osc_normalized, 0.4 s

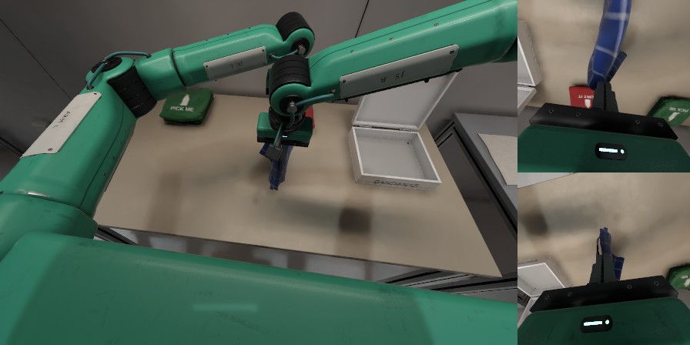R 466 2 1075, 15 1 -99, 0 100 1, 2. L 637 3 1074, 11 0 -99, -1 100 0, 2. Base. Head 8 55. Camera 128 10 1471, 56 8 -82, 14 -99 0

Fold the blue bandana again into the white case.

[0.000, 0.000, 0.000, 0.000, 0.000, 0.000, 1.00, 0.000, 0.000, 0.000, 0.000, 0.000, 0.000, 0.98, 0.000, 0.000, 0.000, 0.000, 0.000]
